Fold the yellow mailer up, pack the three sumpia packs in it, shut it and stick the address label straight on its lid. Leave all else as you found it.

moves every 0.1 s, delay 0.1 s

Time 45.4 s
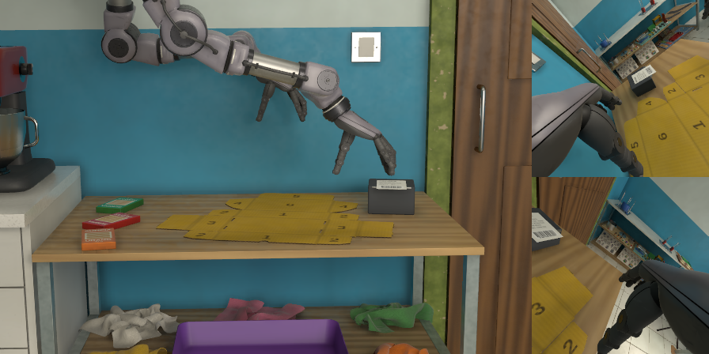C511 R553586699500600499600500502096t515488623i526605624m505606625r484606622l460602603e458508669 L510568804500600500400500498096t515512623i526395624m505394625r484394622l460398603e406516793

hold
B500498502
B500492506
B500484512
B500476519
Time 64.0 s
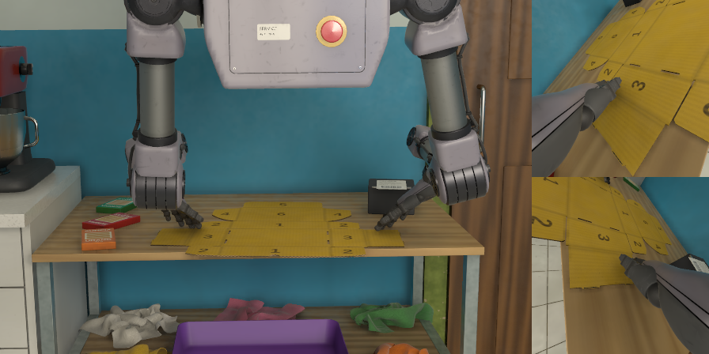C511 R586627705512599489429516569030t555604574i530643597m505654601r480645598l456622585e587575616 L444627708493599487454485413030t555396574i530357597m505346602r480355597l456378585e449577616

R501502484498497499500 L497502475
R502502484 L498502475498501500500
R502502484499498499500 L498501475m500504505
R501502484499497499500 L498501475m500505505
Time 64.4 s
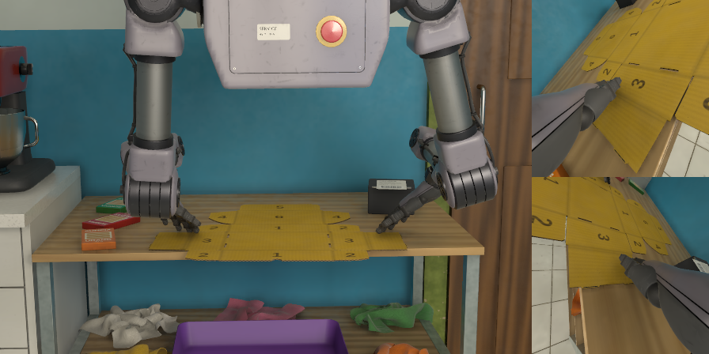C511 R586627699512599489427516567030t555604574i530643597m505654602r480645598l456622585e589575610 L443627699492599486453484413030t555396574i530357597m505346601r480355597l456378585e448579607

R501502486 L498502477
R501502491m500495505 L498502485
R501500496498499499500 L499500493
R501491502 L499491501m500505506
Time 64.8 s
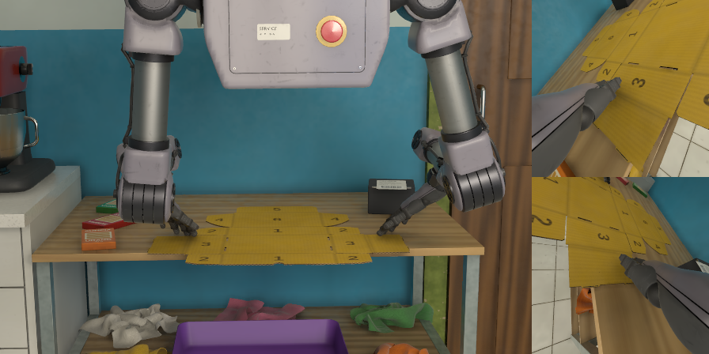C511 R586627694512599490426516565030t555604574i530643597m505653602r480645598l456622585e591576606 L442627691493599486453485413030t555396574i530357597m505346601r480355597l456378585e446579599

R501481506m500495505 L500481506m500505506
R500474507m500500501 L500473507m500501501
R500473504m500504497 L500473503m500497497
R500483500m500504496 L499483500m500496495
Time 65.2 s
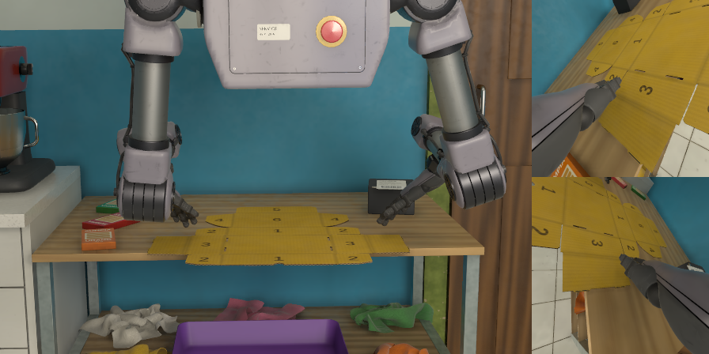C511 R586618697513598489425517564028t555604574i530643597m505650606r480645598l456622585e592575609 L442618693492599485452483414027t555396574i530357597m505351606r480355597l456378585e446579602

Rm500502497 L500494499
Rm500501498
R500500500
R498501497500500501500 L499501501500501500500
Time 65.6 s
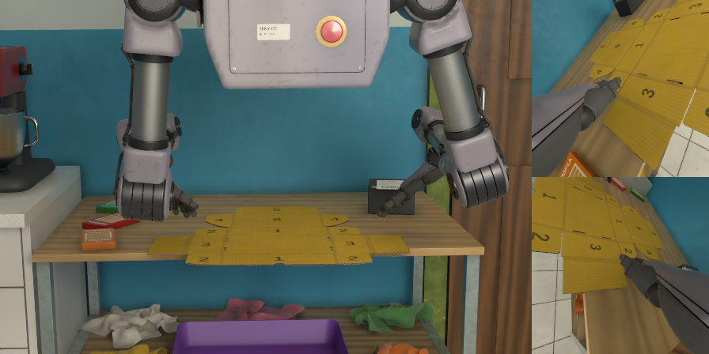C511 R586616696513598488425518564029t555604574i530643597m505653602r480645598l456622585e593574609 L442615693492599485452483414029t555396574i530357597m505347602r480355597l456378585e445579603

R486504482502501503500 L493504509503506498500
R473507466504502504500 L487506519506511495500
R465509458504501505500 L482507522507513494500
R465509457504501505500 L483507523507513494500
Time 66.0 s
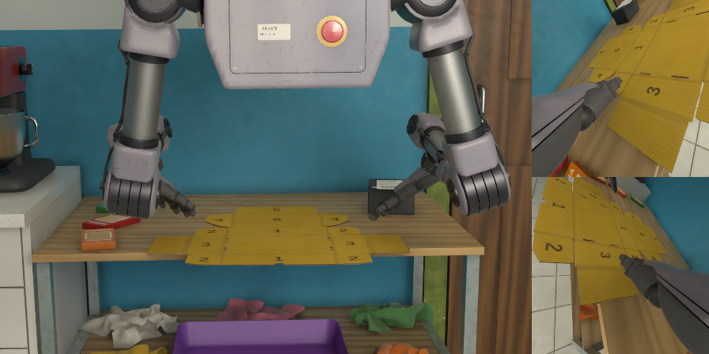C511 R578618687509599492426512566030t555604574i530643597m505653602r480645598l456622585e591576600 L438617698495599491442490419029t555396574i530357597m505347602r480355597l456378585e439578605

R466508458505502505500 L485507524508513494500
R467508459505502505500 L485507523508512494500
R467509459504501506500 L485509525508512494500
R467509459504501506500 L488513529507511493500
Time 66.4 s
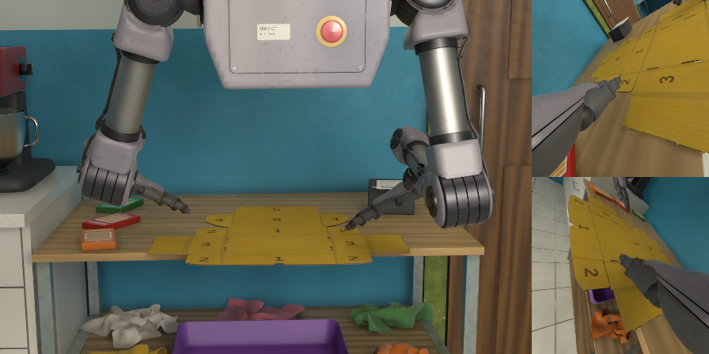C511 R563621669501600500427501568030t555604574i530643597m505653602r480645598l456622585e578576577 L432621709504600502427504431029t555396574i530357597m505347602r480355597l456378585e427573613

R466509458504501505500 L497519534507508493500
R467510461504501505500 L506523535507504493500
R477516471503501504500 L511526534506501494500
R487522483 L512525532505500494500
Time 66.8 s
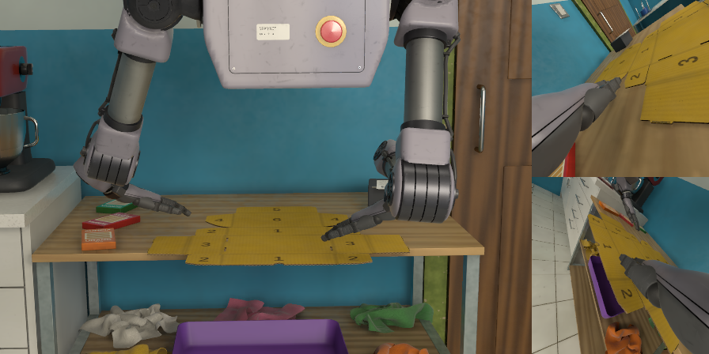C511 R548626652494600506428491569030t555604574i530643597m505653602r480645598l456622585e558570558 L432629724516598511422519440029t555396574i530357597m505347602r480355597l456378585e426567630

R495522493501500501500 L509517521504500496500
R498518498 L504507509
R500516498
R500515498
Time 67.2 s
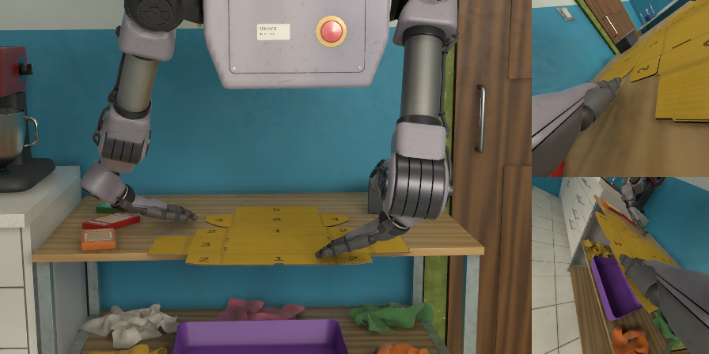C511 R546634649492599508429489569030t555604574i530643597m505655600r480645598l456622585e555567554 L435635732520597515423525441029t555396574i530357597m505347602r480355597l456378585e430560644

R500510500 L507502505503499501500
R499505500m500498503 L516503512507498502500
Rm500498503r500499501 L524504515509497503500
L526504515509497503500
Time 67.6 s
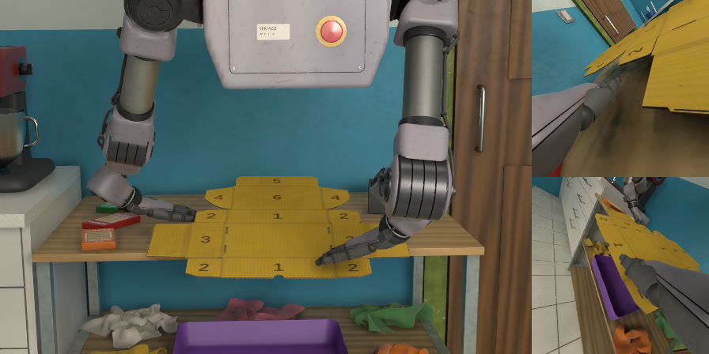C511 R546638649492599508429489569030t555604574i530643597m505655600r480646597l456622585e556568555 L440636735518596522424528442029t555396574i530357597m505347602r480355597l456378585e432561644

R500500500 L527503512508499503500
Rm500497503 L529501509506500503500
R500496500r500499502 L522500504
R500490500m500498502
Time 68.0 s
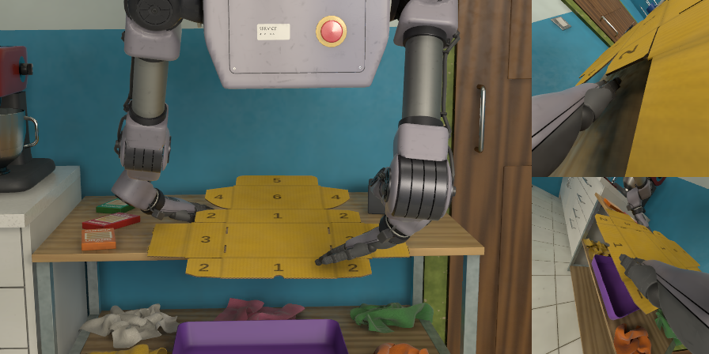C511 R546637649492599508429489569030t555604574i530643597m505654602r480645597l456622585e556568555 L452637740514594532424531443029t555396574i530357597m505347602r480355597l456378585e440564642

R499486500r500499500 L500500500
R499484501r500501498
R499485512500498500500m500501499
R496487527500495501500r500502497 Lm500500501
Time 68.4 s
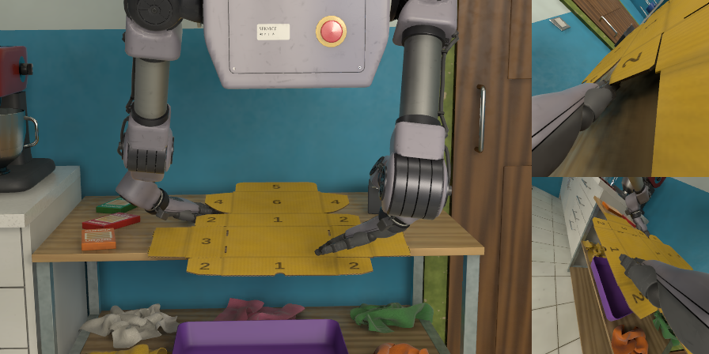C511 R545631649492599508428489569029t555604574i530643597m505652603r480643600l456622585e555567554 L453637740514594532424530443029t555396574i530357597m505347602r480355597l456378585e442565642

R493490541501492502500m500501499
R492497546501491502500
R492501548501490502500
R492501549502490502500 Lm500499499
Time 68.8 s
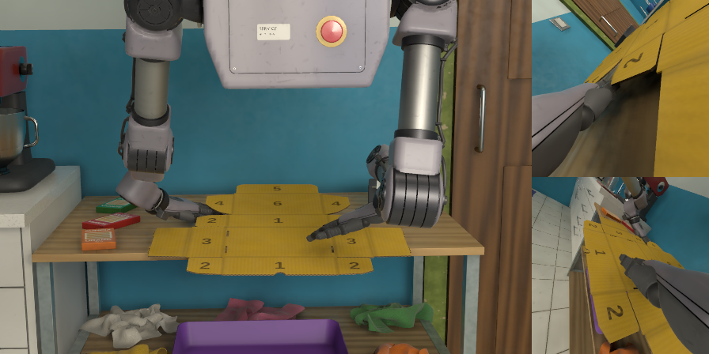C511 R543628664490599508422487561029t555604574i530643597m505653602r480642601l456622585e556574569 L453637740514594532424530443029t555396574i530357597m505347603r480355597l456378585e442565642

R494504535502493502500
R498509513
R500514500500500500500
R500515498
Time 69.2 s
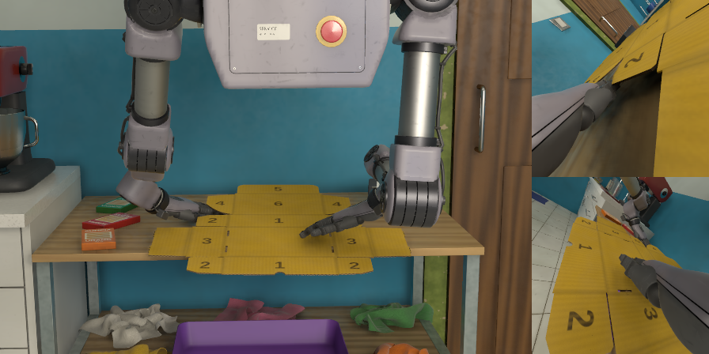C511 R541631678486599508416484553029t555604574i530643597m505653602r480642601l456622585e560579585 L453637740514594532424530443030t555396574i530357597m505346602r480355597l456378585e442565642

R500512500r500502497
R501512498r500502497
R502513497r500502497
R502514497m500497503
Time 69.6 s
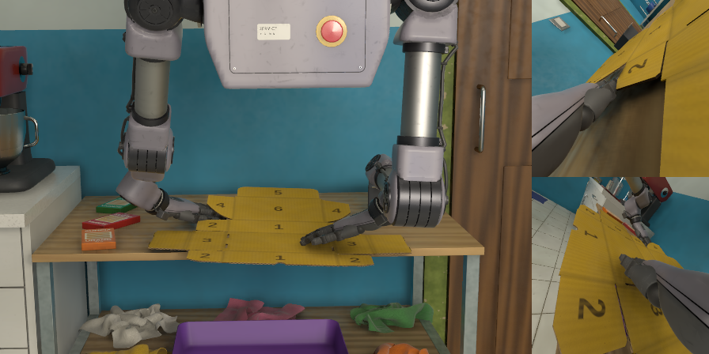C511 R541635678485598510417482553031t555604574i530644596m505656599r480645598l456622585e561579585 L453637740513594532423530443029t555396574i530358598m505346602r480355597l456378585e442564642

R502512497i500499501m500496505r500500499 Li500499499
Rr500499500
Rm500495506r500498500
Ri499496504m500494507r500496503 Li500498498
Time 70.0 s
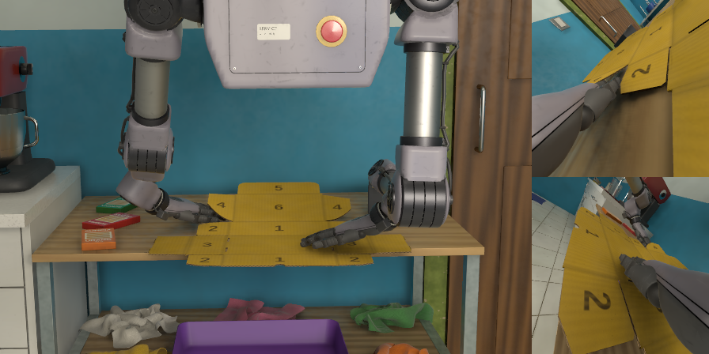C511 R541637679484598511417480552033t555604574i531646594m505658597r480647595l456622585e562579585 L453637740513594532423530443029t555396574i530357598m505346602r480355597l456378585e442564642

Ri499496505m500493508r500497501
Rr500498500 L500489498502505498500
Rr500498501 L500475495505511496500
Ri499494507m500492510r500497503 L498468493507515495500
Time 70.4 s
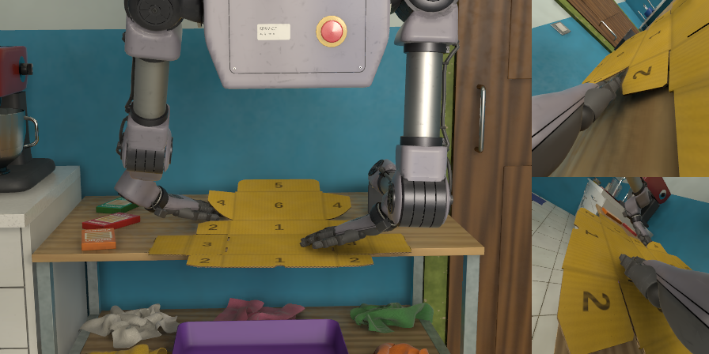C511 R541637679483598511417480552033t555604574i531646593m505658595r480647592l456622585e563579585 L453633740517593533421533448030t555396574i530356597m505346602r480355597l456378585e441565642

Rm500491511r500496505 L497468491509515496500
Ri499493508m500490512r501496506 L497468490508515497500
Rm500489513r501495507l500500501 L497468486505517497500i500499498
Ri499493508m500488513 L496467482501517498500
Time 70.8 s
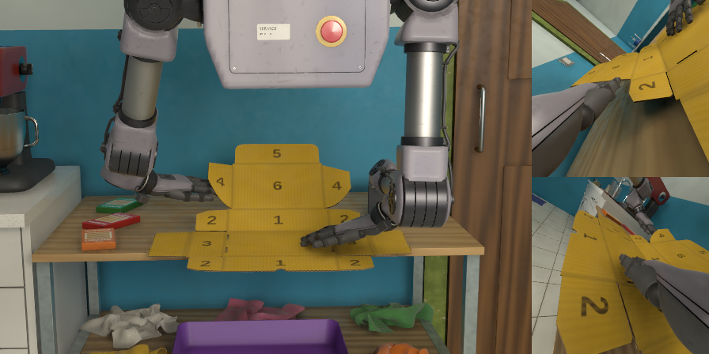C511 R541637678483598512417479552033t555604574i531645595m505658595r480648592l456622585e563579584 L452621737527588538414540468029t555396574i530358599m505346602r480355597l456378585e434565638

Ri499493508m500488514r501495507 L496466477498517499500
Rm500487514r501495507 L497469470493515498500i501496495
Ri499493507m500487514r501495506 L498474463488511498500i501495494
Rm500485515r501495506 L499481457487506499500i501495494
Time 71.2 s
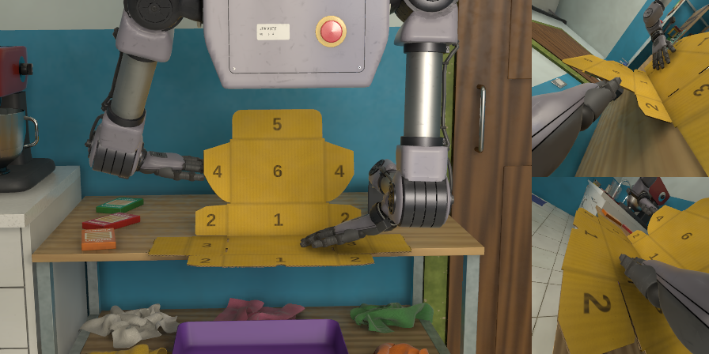C511 R541637679483598512417479552031t555604574i530644596m505656599r480645596l456622586e563579585 L451607727537588528410542489028t555396574i530359599m505346602r480355597l456378585e427564636

Ri499493507m500485515r501495506 L500488453489503499500
Rm500485515r501495506 L500495452492500499500
R503509496m500485515 L501498451493499499500
Ri499494507r501496505 L501504450495498499500i500498498
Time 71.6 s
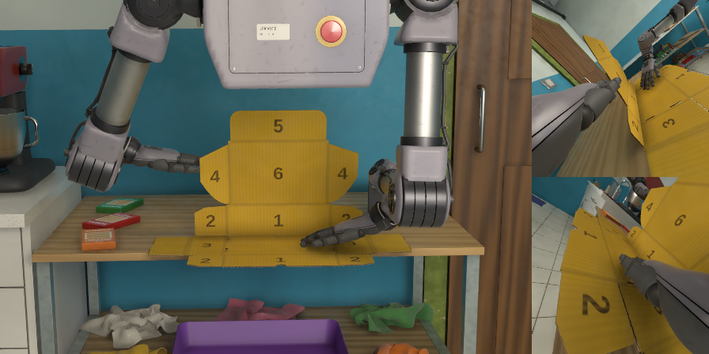C511 R540637679482598512417479552030t555604574i530643597m505654601r480644598l456622586e563579585 L450601704538592511409540485030t555396574i530355595m505346602r480355597l456378585e420568621

Rm500485515 L501511451497498500500
Ri499494506r500497504 L501518454498498500500
L501521458499498501500i500501501
Ri499495505r500497503 L500522464
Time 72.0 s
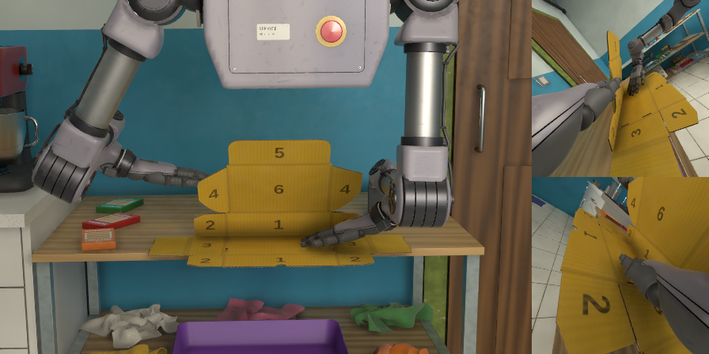C511 R540637679482598512417478552030t555604574i530643598m505654601r480644599l456622586e563579585 L450605686538592508410538481031t555396574i531354593m505346602r480355597l456378585e411568600

Rm500484515r501495505 L500524470500500500500i500502502
L500517481i500502502
Rr500497503 L501508492
Rm500485514 Li500501502
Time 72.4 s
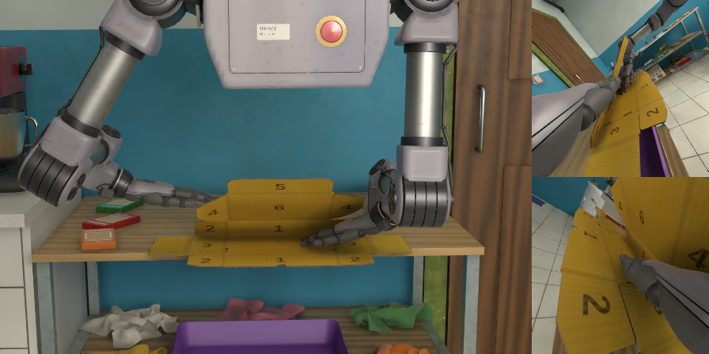C511 R540637679482598512417478552029t555604574i530642598m505654601r480644599l456622586e563579585 L450614674537592509410538479030t555396574i530356595m505346602r480355597l456378585e409567588

Rr500498502 Li500501502
Ri499496505 L500500499i500502503
Ri499496504m500484514 L500493509
Rm500484515r500498502 L501483524500501500500
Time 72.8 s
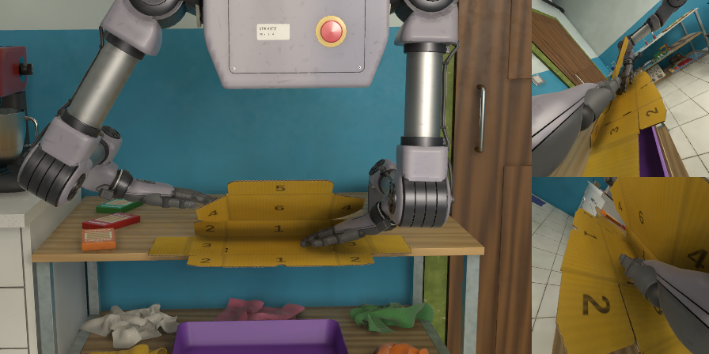C511 R540637679482598512417478552030t555604574i530643598m505654601r480644598l456622586e563579585 L450614674537592508410538479030t555396574i530356596m505346602r480355597l456378585e409567588

Ri499496504 L501478534
Rm500483515 L500477535500501499500
Rm500483516 L500480534501501499500
L499483537502501500500
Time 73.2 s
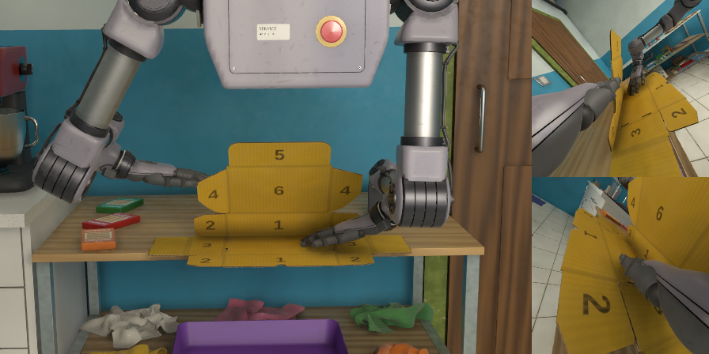C511 R540637679482598512417478552030t555604574i530643597m505654601r480644598l456622586e563579585 L450604688539592508410539481030t555396574i530357597m505346602r480355597l456378585e411568600

L499490539503502500500
Rm500482516 L498497540505502500500
Rr500498502 L498502541505502500500i500500499
Rm500482517 L498505539505501500500
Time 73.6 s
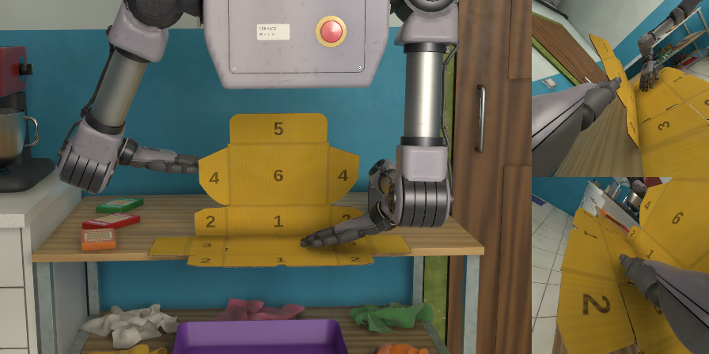C511 R540637679482598512417479552030t555604574i530643597m505654601r480644598l456622586e563579585 L449601706539591512410541485030t555396574i530357597m505346602r480355597l456378585e417568618

Rm500482517 L498510538506498500500i500500499
L498517536506496500500
Rm500481517 L496520534505495500500
L492521532505494500500
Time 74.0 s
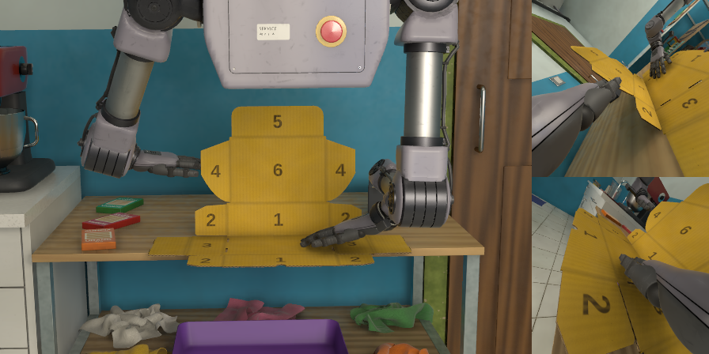C511 R540637679482598512417478552030t555604574i530643597m505654601r480644598l456622586e563579585 L448606723540589520411543486030t555396574i530357596m505346602r480355597l456378585e424564634

L478513516502494501500
Rm500480517 L463502494498495501500
L455496477495497502500
Ri499497504 L459495467494500503500
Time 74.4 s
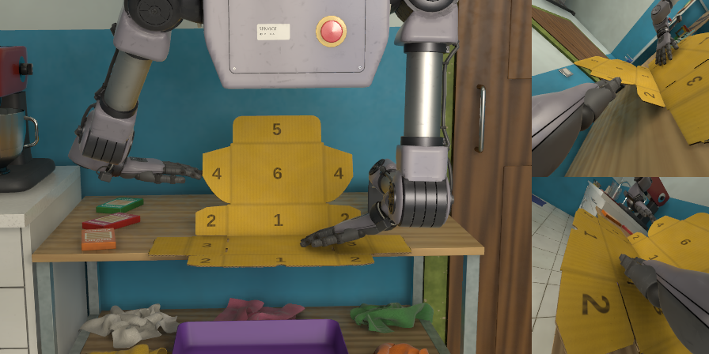C511 R540637679482598512417478551029t555604574i530643597m505654601r480644598l456622586e563579585 L436610727538590523412542479030t555396574i530357596m505346602r480355597l456378585e422559641

Rm500480517 L473500459495503505500
Rm500480518 L488506451497507507500
Ri500498503r500499502 L499510446497510508500
Ri499496504 L501510447497510508500
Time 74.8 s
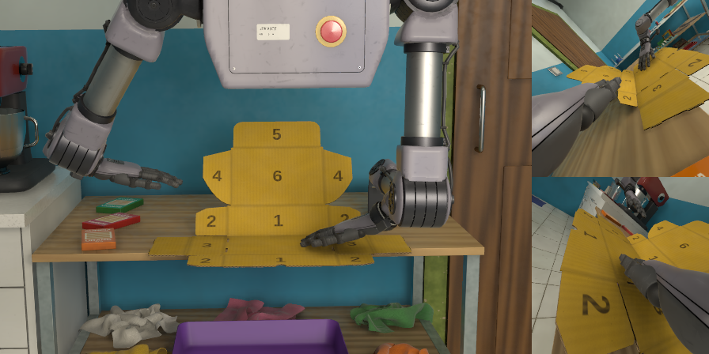C511 R540637679482598512417478552030t555604574i530643598m505654601r480644598l456622586e563579585 L426610709531594516407533483030t555396574i530357596m505346602r480355597l456378585e411561626

L501507461498507506500
Rr500499501 L501504483
Ri499497503r500498502 L501501498
hold
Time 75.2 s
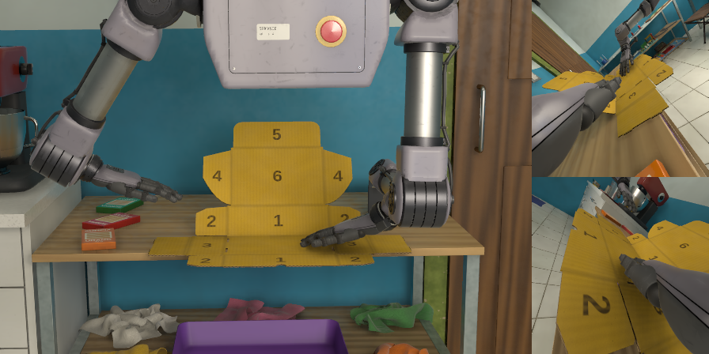C511 R540637679482598512417478552030t555604574i530643598m505654601r480645598l456622586e563579585 L426613696525596512404526491030t555396574i530357596m505346602r480355597l456378585e407563613

Rm500479518r500499501
L515505500500503500500
Rm500479519 L536510499500506502500
Ri500498502 L548513499500507502500
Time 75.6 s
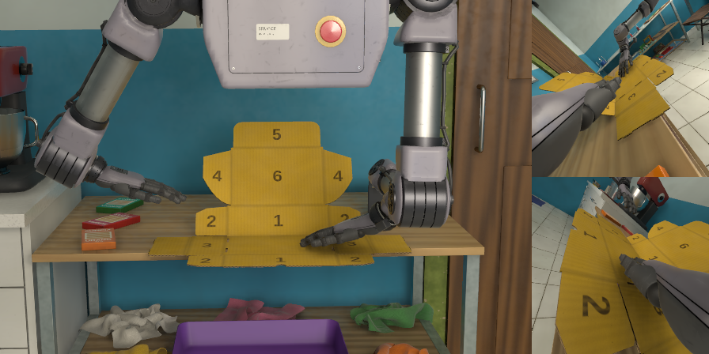C511 R540637679482598512417478552029t555604574i530643598m505654602r480644598l456622586e563579585 L428613696525596511404526492030t555396574i530357596m505346602r480355597l456378585e409564614

L549513499500507502500
L549513500500507502500
Rm500479518 L550514500499506502500
L549514499499504502500
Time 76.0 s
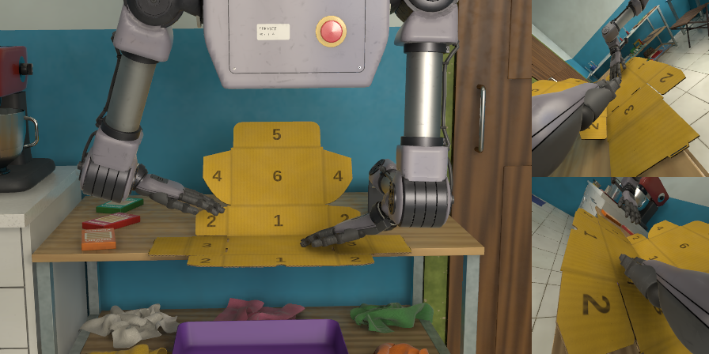C511 R540637679482598512417478552030t555604574i530643597m505654601r480645598l456622586e563579585 L449619696523597509403523503030t555396574i530357596m505346602r480355597l456378585e427572616

L548514499500503501500
Rm500478519r500499501 L549515499
L548515500
L534516500
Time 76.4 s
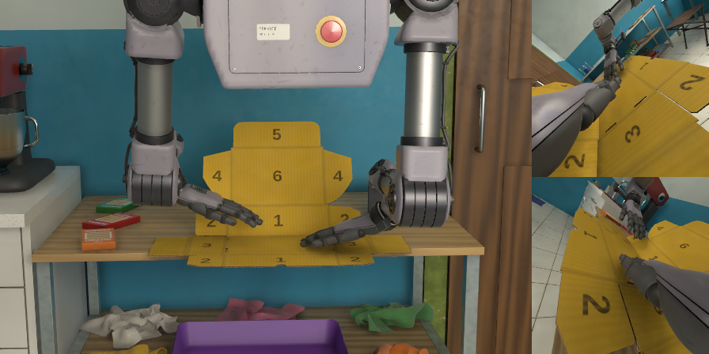C511 R540637679482598512417478552030t555604574i530643597m505654601r480645598l456622586e563579585 L473626696522597507403521507030t555396574i530357596m505346602r480355597l456378585e447576618

L514517499
Rm500477519 L501518499
L500519499
L500516499
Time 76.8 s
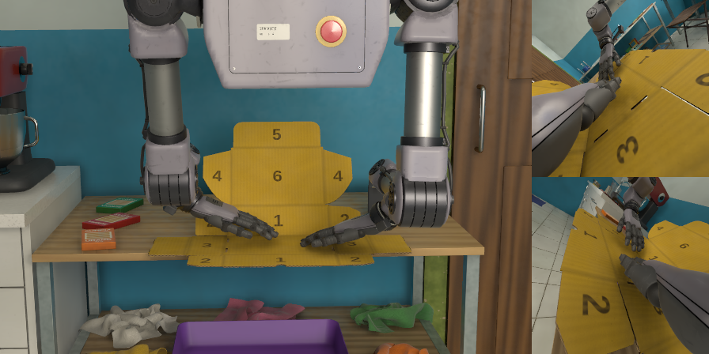C511 R540637679482598512417478552030t555604574i530643597m505654601r480645598l456622586e563579585 L479633696522597507402521507030t555396574i530357596m505346602r480355597l456378585e455576619

L499512499
R502503496i500498502m500477519 L498511499i500499500m500501501
R501494497 L498512498i500501502
R501486498i500500501r500500499 L498510498i500503505
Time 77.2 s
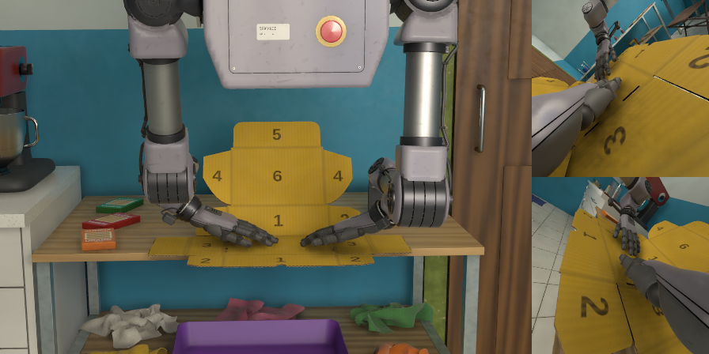C511 R540636679482598512417479552028t555604574i530642598m505652603r480644598l456622586e563579585 L478638696523597507403522507033t555396574i531354593m505343598r480355597l456378585e454576621

R502480496i500502499m500482514r500501499 Li499504505m500506507r500502503
R505483482498501499500i500502498m500485511 Li499506508m500507508
R507490462500501502500i500501498m500493504 L499506497i499507509m500507509r500503504
R510495448502501503500i500500499m500512492 Li499507508m500506507r500502502
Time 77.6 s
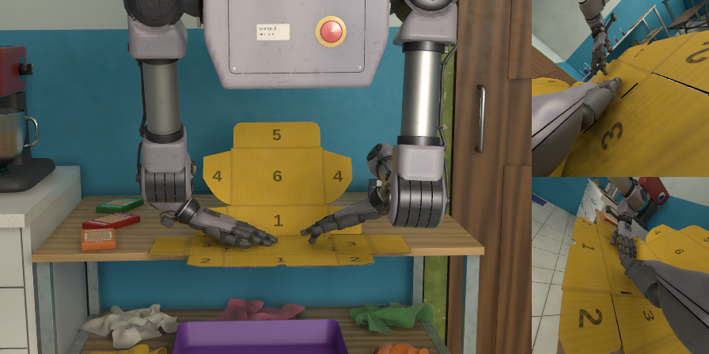C511 R541628674484598510417481553018t555604574i530642598m505630621r480645597l456622586e561578582 L478639696525596507403525508034t555396574i531353592m505342596r480354596l456378585e453575622

R510496446503501504500i500499500m500518487 Li499508509m500507508
R508499446503501505500i500499500m500516488 Li499508509m500508509r500502502
R507503446503502505500i500503496m500509492 Li499509509r500503504
R504508448503503505500m500507492 Li499509509
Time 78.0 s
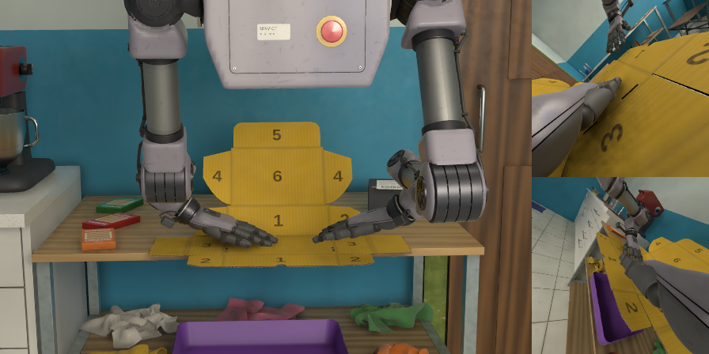C511 R545627651478597515419474553024t556604574i530638603m505647609r480645597l456622586e570570558 L479638696526596507404526508032t555396574i531354594m505344598r480355597l456378585e453575622

R502513448503504506500 Li499510509m500508509r500503503
R500521453504504507500m500503496 Li499510509m500508509
R499528459505504507500 Li499509508m500509510
R496537475505504507500 Li499507506
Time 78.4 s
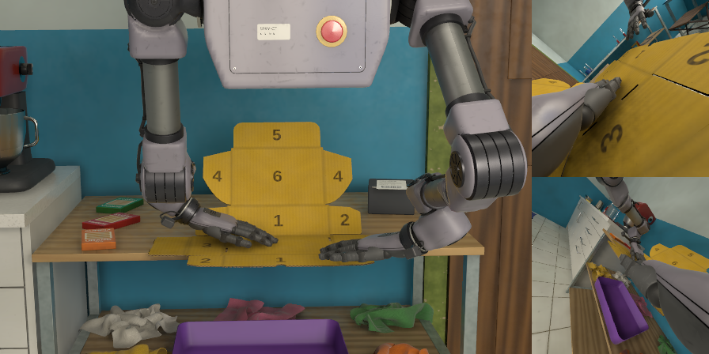C511 R545634630471593522426463556028t555604574i530640601m505653602r480645597l456622586e579557540 L479638696527596507404526507032t555396574i531355594m505344599r480355598l456378585e453575622

R493544495505503507500i500499500 Li499508508m500510511
R488534518504502506500i500503496
R483514534 Li499508509m500511512
R483494534499500500500 Li499509510m500512512
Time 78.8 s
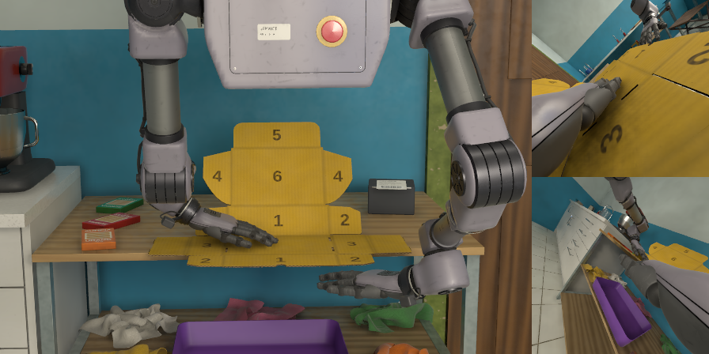C511 R541649632464588530432453556027t555604574i530639602m505653602r480645597l456622586e580561546 L479638696526596508404526507032t555396574i531355593m505344599r480355597l456378585e453575622

R488478524498500498500 Lm500512513
R496469512497499496500 Li499509511m500513513
R499465509497498496500i500499500 Li499509511
R501466512498498496500i500503496 Li499510511m500513514
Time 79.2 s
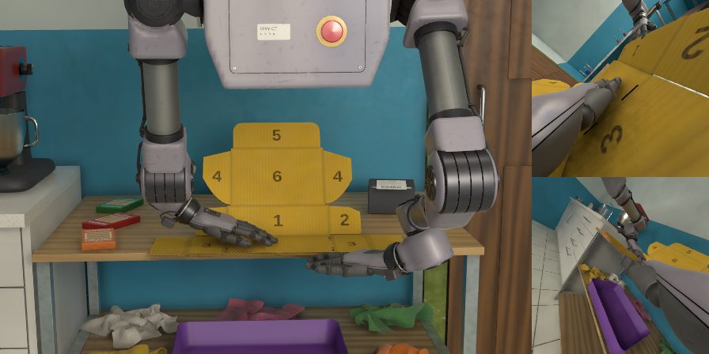C511 R537640641467591526430458557028t555604574i530640601m505653602r480643600l456621587e571564548 L479638696527596508404526507031t555396574i531355594m505345599r480356598l456378585e453575622

R501467517498498496500r500502497l500499500 Lm500513514
R500469523498498496500l499502497 Lm500514514
R500473527498499496500r500504495l499503496 Li499511511
R500481532499500497500i500499500r500504496 Lm500513513
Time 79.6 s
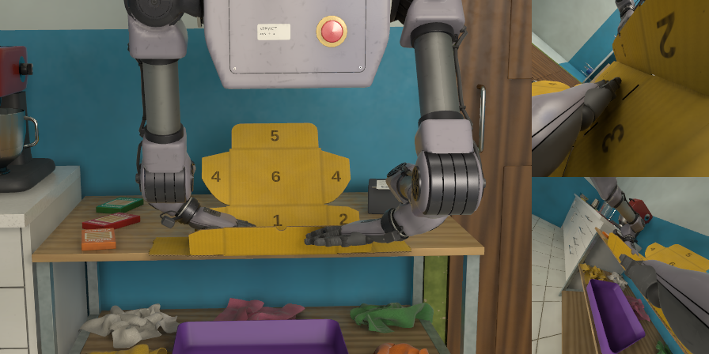C511 R538629647471593521426464557028t555604574i530640601m505653602r480641601l457616592e566565549 L479638696527596507404527507031t555396574i530356595m505345601r480356598l456378585e452575622

R500490535499500497500i500503496r500503496l499505494 Lm500514513
R501498535498498497500r500503497l499506493 Li499511511r500500501
R501505534498497497500r500501499
R502506523499498497500r500499501l499504495 Lm500514514r500499500
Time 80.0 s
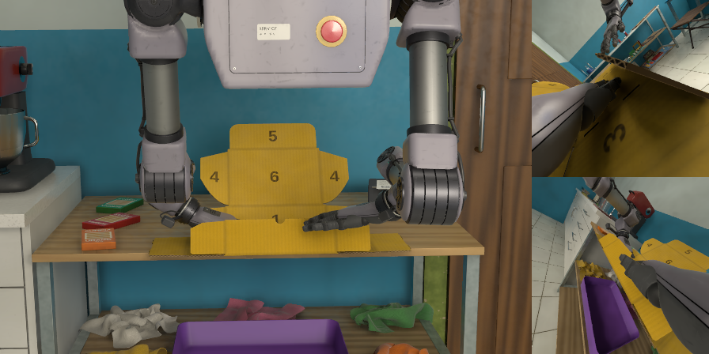C511 R539624663476596517423470556028t555604574i530640601m505653602r480646595l456621585e562572562 L479638696527596508404527506030t555396574i530356596m505346601r480356599l456378585e452575622

R500503510r500498502l499503496 Li499511511r500503503
R500501501499500500500i500499500l500500501 Lr500500499
R500501499i500503496r500499501l500498503 Lr500499498
Rr500499501 Li499511511m500514513r500498497
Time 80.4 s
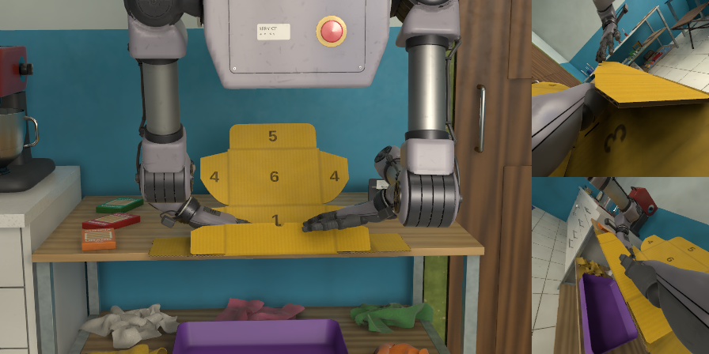C511 R539625667477596516422472555027t555604574i530639602m505653602r480645597l455624582e563575569 L479638697527596508404527506030t555396574i530357597m505347602r480357600l456378585e452575622

R502495489 Lr500498496
R507486477r500499502 Lr500498496
R511481468i500499500r500500501 Lr500498496
R513480466498500500500i500503497r500499501 Lr500498495
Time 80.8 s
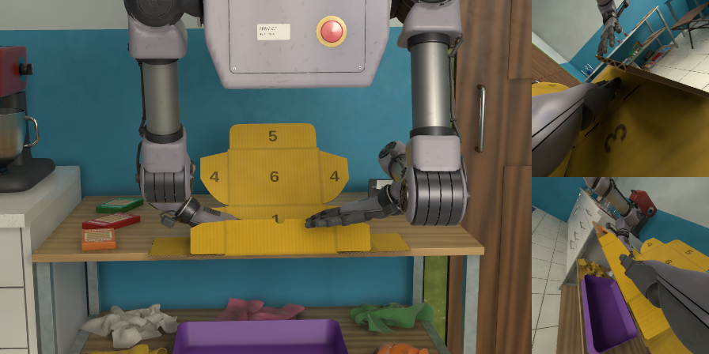C511 R541621661477596516422472555028t555604574i530641600m505653602r480644598l456622585e564573564 L479638697527596508404527507030t555396574i530357597m505347602r480357600l456378585e452575622

R518483464493499499500
R526488462488497498500r500500499 Lr500499497
R531494467485496498500i500500499r500501499 Lm500514513r500499500
R534498473484495497500i500500499 Lr500502503
